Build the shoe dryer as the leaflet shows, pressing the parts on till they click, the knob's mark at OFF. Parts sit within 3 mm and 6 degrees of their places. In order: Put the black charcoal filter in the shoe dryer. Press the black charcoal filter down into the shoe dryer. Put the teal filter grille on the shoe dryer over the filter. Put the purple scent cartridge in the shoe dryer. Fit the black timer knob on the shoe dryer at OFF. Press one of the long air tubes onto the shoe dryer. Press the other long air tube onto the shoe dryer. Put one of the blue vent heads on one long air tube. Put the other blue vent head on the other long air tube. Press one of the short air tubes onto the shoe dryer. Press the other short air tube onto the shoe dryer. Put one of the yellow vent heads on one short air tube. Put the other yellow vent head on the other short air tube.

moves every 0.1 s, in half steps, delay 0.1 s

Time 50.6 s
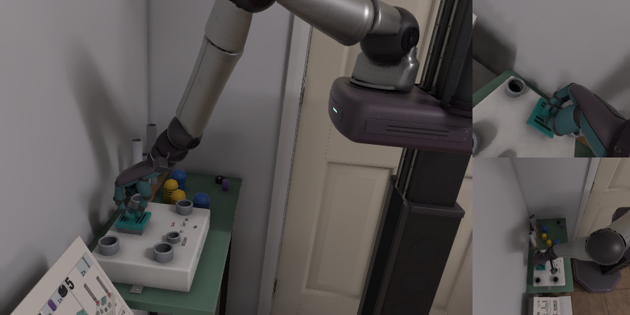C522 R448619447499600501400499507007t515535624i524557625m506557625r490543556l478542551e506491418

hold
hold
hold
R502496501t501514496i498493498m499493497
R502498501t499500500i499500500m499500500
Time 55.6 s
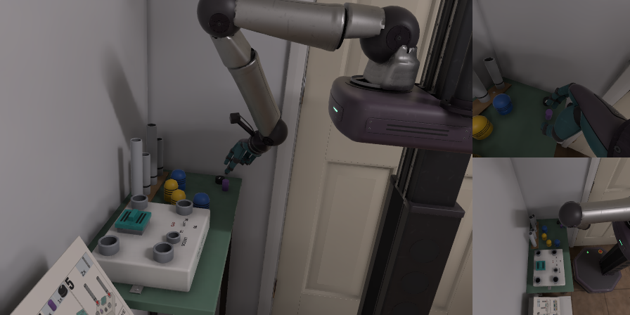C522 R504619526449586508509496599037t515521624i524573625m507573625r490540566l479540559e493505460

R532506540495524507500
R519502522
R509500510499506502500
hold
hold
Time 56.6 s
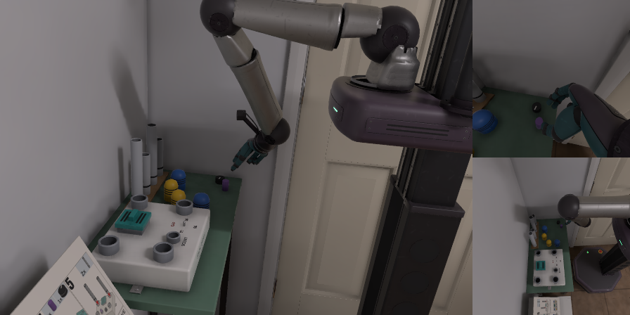C522 R508620532447584512522500597037t515521624i524573625m507573625r490540566l479540559e494506470

hold
hold
R491522501
R482546502497502501500e498538495
R473566503
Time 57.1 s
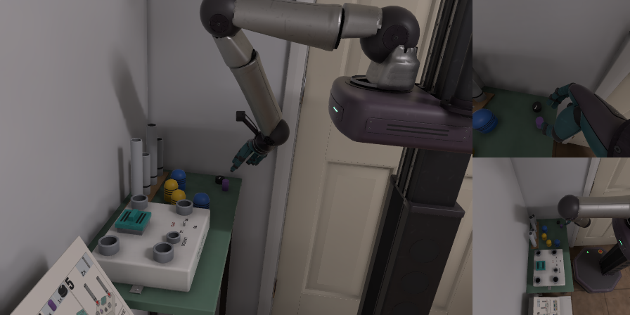C522 R508622532447584512522500597037t515521624i524573625m507573625r490540566l479540559e494506469

R473570505
R477564504500500500500
R482554504
R489534502
hold
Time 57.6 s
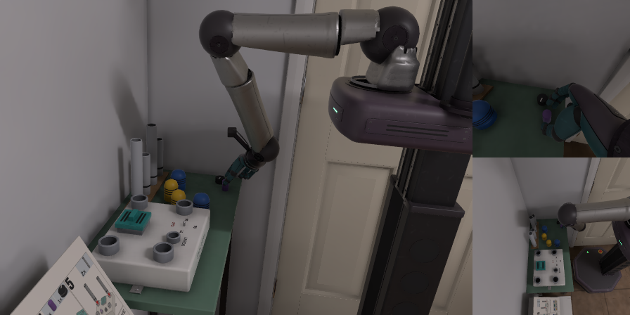C522 R502634533447584512523501597037t515521624i524573625m507573625r490540566l479540559e494517469

hold
hold
hold
Rt500504500i500495500m500496500
hold
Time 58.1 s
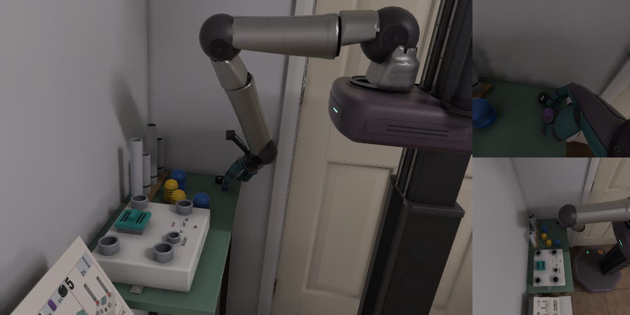C522 R502636533447584512523501597037t515521624i524573625m507573625r490540566l479540559e494519469

R502500501t500504500i500495500m500496500
Rt500503500i500494500m500496500
Rt500503500i500495500m500496500
Rt500503500i500494500m500496500
Rt500503500i500494500m500496500
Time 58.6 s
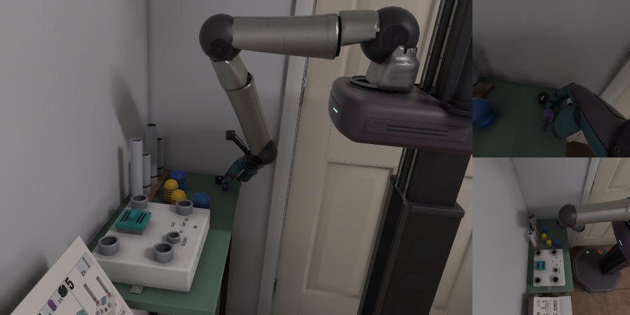C522 R502636533447584512523501597023t515526624i524564626m507566625r490540566l479540559e494519469

Rt500503500i500494500m500496500
Rt500503500i500494499m500496500
Rt500499500i499499499m500495500
Rm500495500
Rm500495500
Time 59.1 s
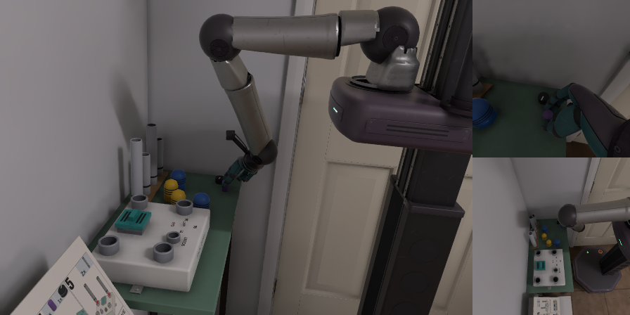C522 R502636533447584512523501597018t515526624i524559625m507560625r490540566l479540559e494519469

Rt500506499i500497499m500500499
Rt500512498i500495499m499499499r500500498l500500498
R501496498t500510498i500496499m499500499r500500497
R502476494i499495499m500498499l500500497
R504454484500496500500t501508498m500497498r500500497
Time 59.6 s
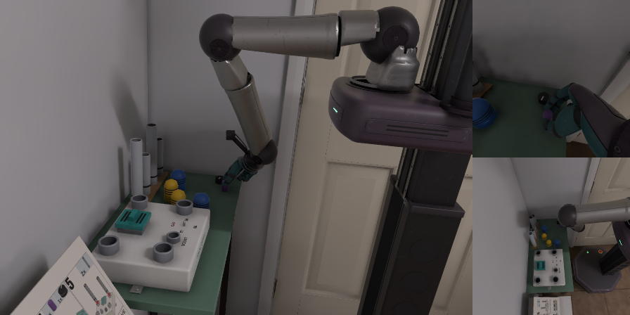C522 R502636533447584512523501597016t515529624i524559625m506560625r490540564l479540558e494519469

R506446455500490500500i499494498r500500497l501501498
R509452420500482500500l501501498e496468443
R509460390500476500500r500500497l501501498e498480420
R506464374502472501500t502509498i498494498m500497499l500500498
R502464368502470501500t502511498m500496499r500501497l500500498
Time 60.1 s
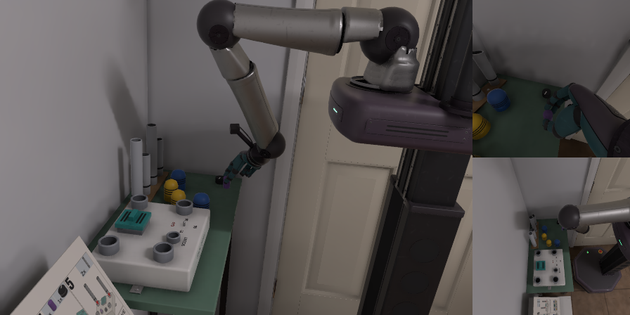C522 R503627520446584507513500599015t515528624i524559625m506559625r490540560l479541554e493511461

R494466368500468500500t502511497i498493498l500500498
R483466368499468502500l500501498e514468399
R474466369499468502500t502511497r499501498
R468464369499468502500
R465464370500468500500
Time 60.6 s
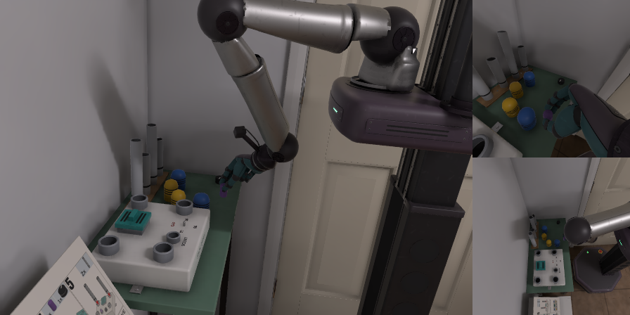C522 R501620492446584496492500600015t515529624i524559626m506559625r490541557l479541552e495506441

R463464371500470500500r500502499
R460464372500470500500e542436417
R456468373498470499500e546438423
R449472374498468499500
R438480379499468502500
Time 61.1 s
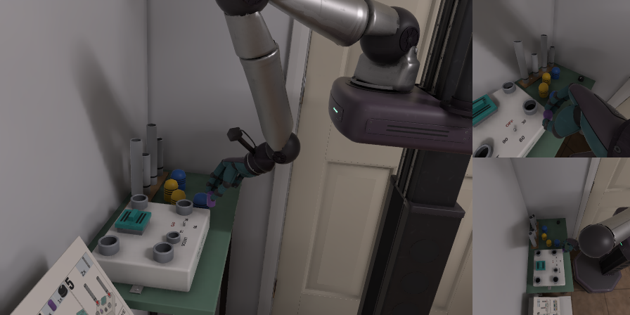C522 R493613466448584484471500596015t515529624i524559626m506559625r490543556l478542551e502493424

R429486382499468502500
R422492388499470502500
R423498397498472499500
R439514422498478499500
R459528449500484500500e506522479
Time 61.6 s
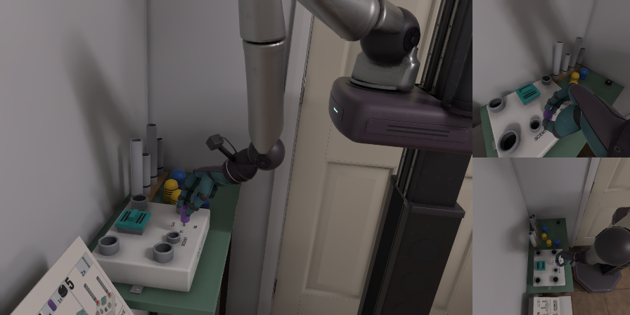C522 R478611442452584474452500587015t515529624i524559626m506559625r490543556l478542551e510485415

R479528475
hold
hold
R502500501
hold
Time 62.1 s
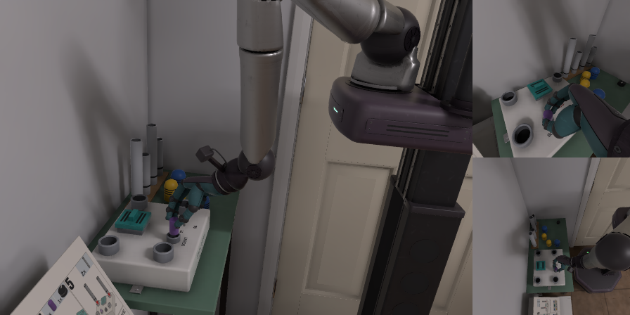C522 R475615437454584471447500585015t515529624i524559626m506559625r490543556l478542551e510488412

Ri499491497
R501500503499500497500
R498502506500500496500
R497506507500500494500
R498508506
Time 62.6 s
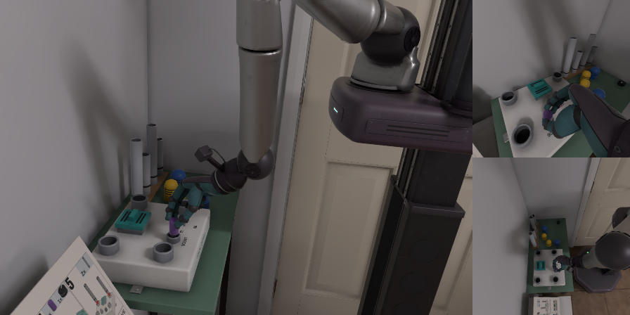C522 R474615437455585471447501585015t515529624i524559625m506559625r490543556l478542551e510488413

R500512504
R503516503
R504520501
R502522501
R502520501
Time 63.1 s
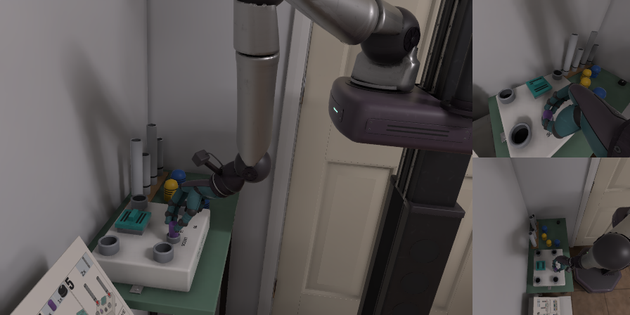C522 R474619438457585472447501585015t515529624i524559625m506559625r490543556l478542551e509490413

hold
hold
hold
hold
Rt501508498i498493498m500498499
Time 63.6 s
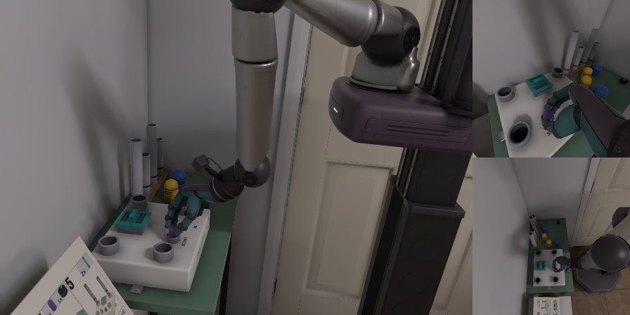C522 R474621438456585472447501585015t515529624i524559625m506559625r490543556l478542551e508492413

R501498503t500503500i499498500m500499500
Rt500499500i500501500m500501500
Rt500497500i500503500m500503500
R502498501t500495500i500505500m500505500
Rt500493500i500512499m500510500r500498504l500499502
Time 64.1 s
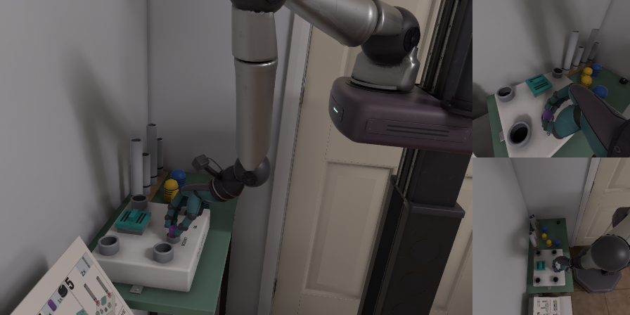C522 R474621438457585471447501585019t515526624i524561626m506561625r490543556l478542551e508492413

Rt500497500i500509500m500508500r500499503l501498506
Rt500501500r500498507
R503496503t500499500i500504500m500505500r500500504l500499502
R512478509l500500502
R523456517t500497500i500503500m500504500r500500502l500500502
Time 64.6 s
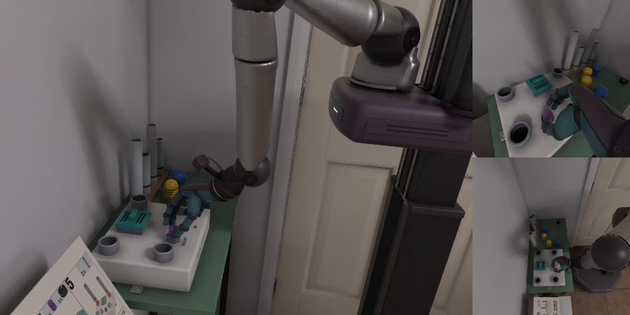C522 R474620438457585471447501585034t515522624i524572625m507571625r490541562l479539556e509492413

R533444538503500497500r500500502l501499502
R535446560505500493500t500498500r500500502l500500502
R533466589509500488500r500500502
R529488616511498483500r500499501l500500501e475486555
R526504636514498480500r500499501
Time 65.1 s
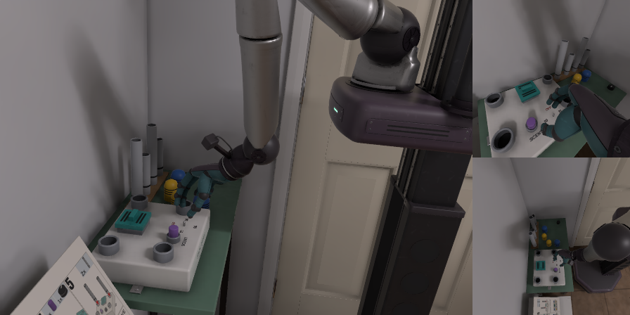C522 R480612448460588474447501585039t515519624i524574626m507574625r490541565l478539559e508484418

R524510641515498478500
R525510644515498478500
R525512646515498478500
R525512646515498478500
R525512646515500476500e475516578
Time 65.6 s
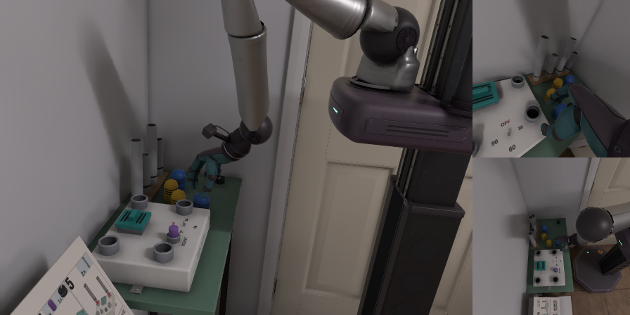C522 R484614477474595483446500584039t515519624i524574626m507574625r490540566l479539560e501485433

R525512646515500476500e479518580
R525512646515498476500e481520578
R525512646515498478500
R525514646517498477500
R525512646517498477500
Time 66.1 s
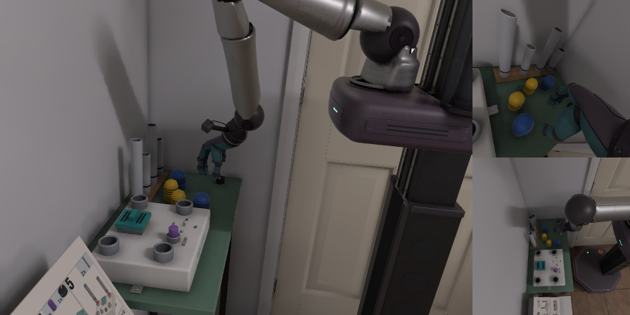C522 R489617506490599493445500583039t515519624i524574626m507574625r490540566l479539560e496488450

R523512645517498477500
R523512643515498478500
R521512638514498480500e498536570
R521512621513500481500e499534559
R516510595512500485500e500532545
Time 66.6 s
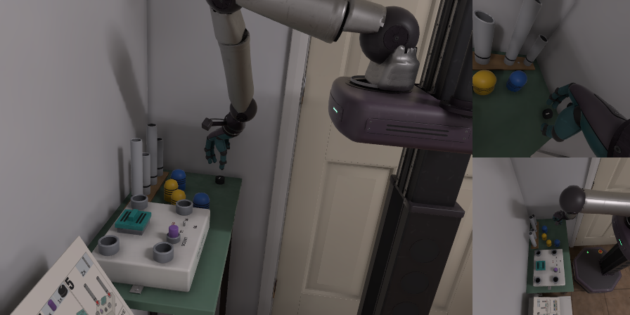C522 R493620535506600504443500583039t515519624i524574626m507574625r490540566l479539560e495494467

R511504562508500490500e501520530
Re499512508
hold
hold
hold
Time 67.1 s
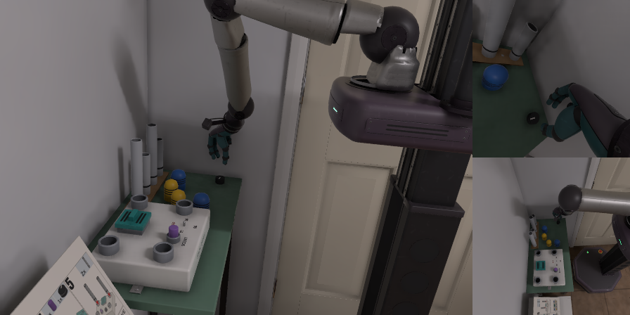C522 R495621546512599508444500583039t515519624i524574626m507574625r490540566l479539560e495497473

hold
R502526501
R504554501
R506576502
R505580504
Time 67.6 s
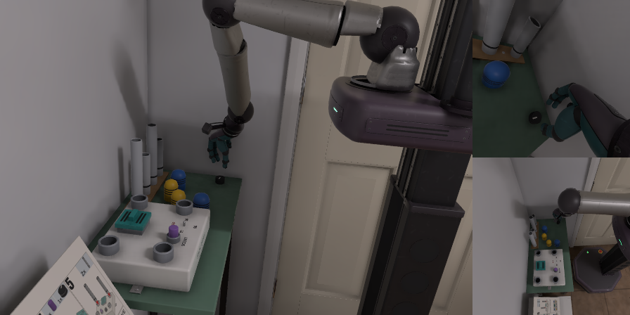C522 R495626546512599508444500583039t515519624i524574626m507574625r490540566l479539560e494501472

R507572503
R507560503
R506538502
hold
R500506500
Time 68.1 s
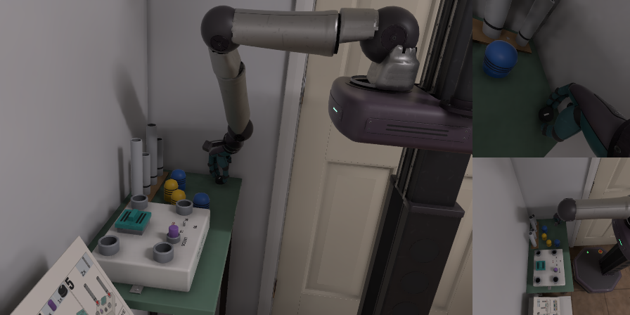C522 R496639546512599508444500583039t515519624i524574626m507574625r490540566l479539560e494515474

hold
hold
hold
Rt500505500i500494500m500495500
hold
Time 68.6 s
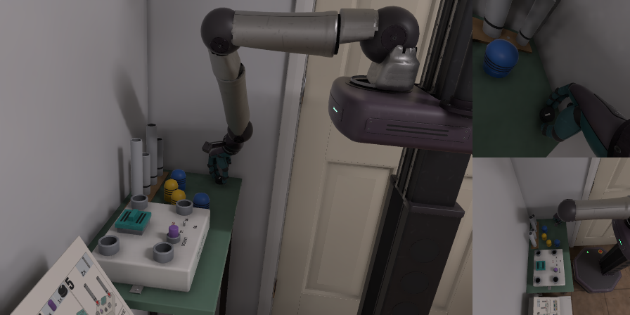C522 R496639546512599508444500583039t515519624i524574626m507574625r490540566l479539560e494516473

Rt500505500i500494500m500495500
Rt500505500i500494500m500495500
Rt500504500i500494500m500495500
Rt500501500i500496500m500495500
Rt501505499i499496499m500498499
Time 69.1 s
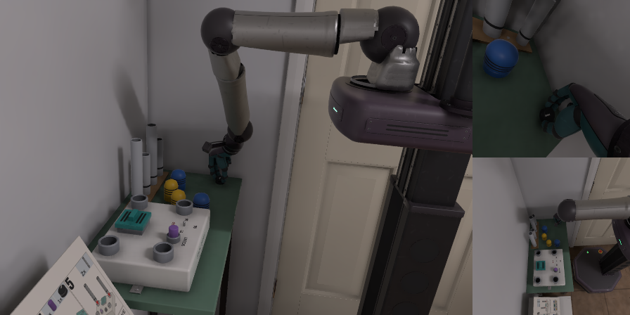C522 R496639546512599508444500583026t515525625i524565626m507567625r490540566l479539560e494516473

Rt502517495i498492497m499494497r500500498l500501498
Rt503527491i498488495m499490495r500500497l501500497
Rt503530490i498486495m499488495
R503486499t503528490i498485495r500500497l501501497
R504462495500502500500r500500497l501501497
